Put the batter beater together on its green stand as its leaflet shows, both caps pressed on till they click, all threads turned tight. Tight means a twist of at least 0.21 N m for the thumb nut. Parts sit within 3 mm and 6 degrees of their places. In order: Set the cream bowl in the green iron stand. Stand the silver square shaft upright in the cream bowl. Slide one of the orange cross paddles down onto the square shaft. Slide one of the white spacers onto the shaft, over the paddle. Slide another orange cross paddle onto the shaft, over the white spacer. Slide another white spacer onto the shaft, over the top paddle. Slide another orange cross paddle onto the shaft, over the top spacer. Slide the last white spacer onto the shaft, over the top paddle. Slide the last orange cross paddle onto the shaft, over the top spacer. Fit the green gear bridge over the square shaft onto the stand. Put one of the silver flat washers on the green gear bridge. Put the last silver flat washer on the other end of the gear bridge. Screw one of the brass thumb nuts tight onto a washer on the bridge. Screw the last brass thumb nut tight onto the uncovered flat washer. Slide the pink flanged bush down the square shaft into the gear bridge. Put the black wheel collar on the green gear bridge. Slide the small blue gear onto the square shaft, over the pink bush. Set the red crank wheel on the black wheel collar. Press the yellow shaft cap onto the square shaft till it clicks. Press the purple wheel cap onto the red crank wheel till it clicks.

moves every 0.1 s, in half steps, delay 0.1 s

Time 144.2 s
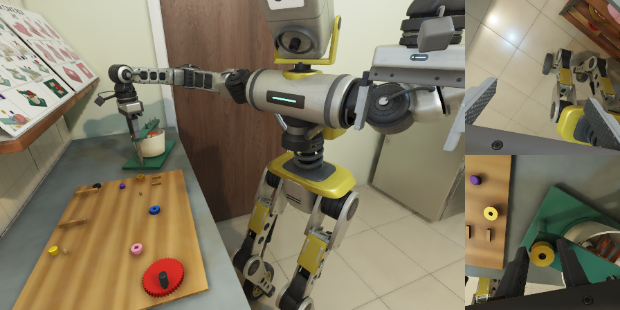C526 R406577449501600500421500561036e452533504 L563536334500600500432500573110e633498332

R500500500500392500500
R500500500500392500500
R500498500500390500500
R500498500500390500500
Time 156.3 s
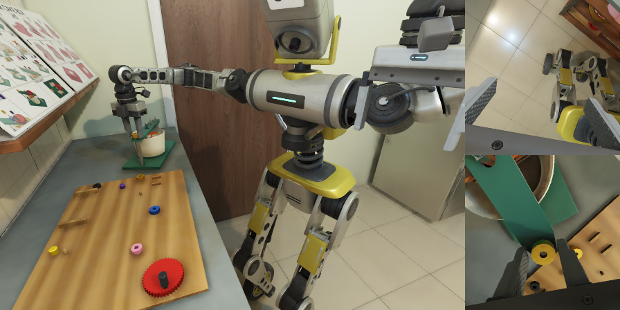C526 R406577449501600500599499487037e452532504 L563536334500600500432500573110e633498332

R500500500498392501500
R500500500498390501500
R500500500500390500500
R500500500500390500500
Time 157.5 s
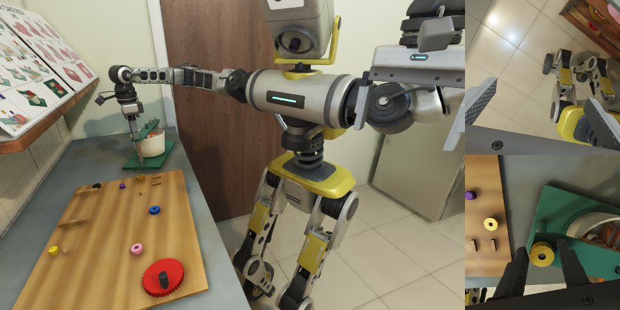C526 R406577449501600500435500576037e452532504 L563536334500600500432500573110e633498332

R500500500498392501500
R500500500500390500500
R500500500500390500500
R500500500500390500500
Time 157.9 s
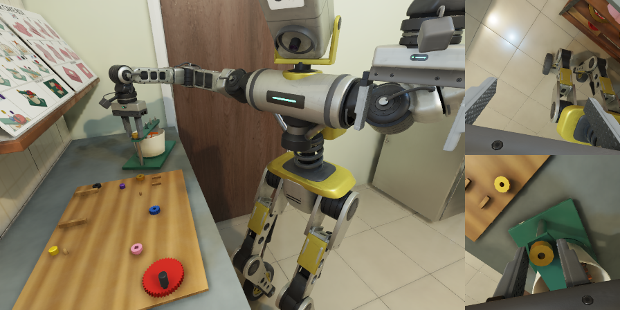C526 R406577449500600500400500505037e452532504 L563536334500600500432500573110e633498332

R500500500500390500500
R500500500500390500500
R500500500498392501500
R500500500498392501500
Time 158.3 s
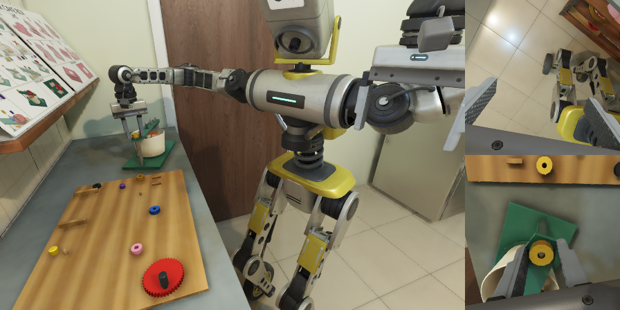C526 R406577449500600500427500432037e452532504 L563536334500600500432500573110e633498332

R500500500500390500500
R500500500500390500500
R500500500500398500500
R500500500500436500500
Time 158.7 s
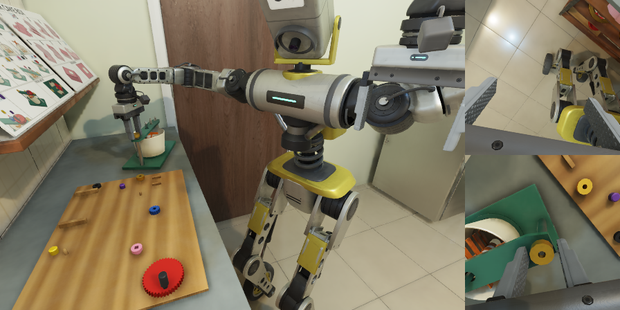C526 R406577449500600499498499400037e452532504 L563536334500600500432500573110e633498332

R500500500500476500500
hold
hold
R500500500500500500463
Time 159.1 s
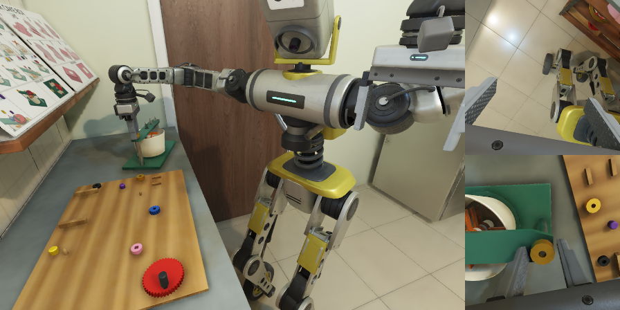C526 R406577449500600500518499402037e452532504 L563536334500600500432500573110e633498332

hold
hold
hold
R500500500500508500500
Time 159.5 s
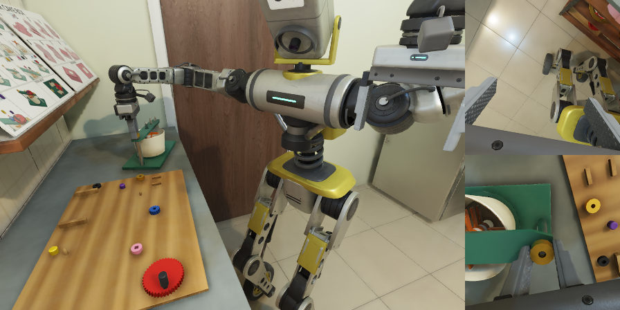C526 R406577449501600499518499402027e452532504 L563536334500600500432500573110e633498332

R500500500500546500500
R500500500500586500500
R500500500502604499500
R500500500502608499500
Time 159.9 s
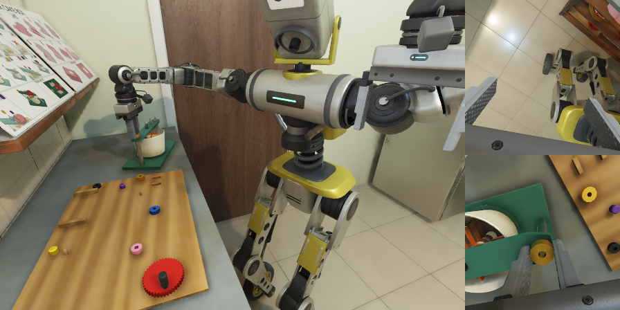C526 R406577449500600499476499403027e452532504 L563536334500600500432500573110e633498332

R500500500500610500500
R499500498500610500500
R499500498500610500500
R499500498500610500500
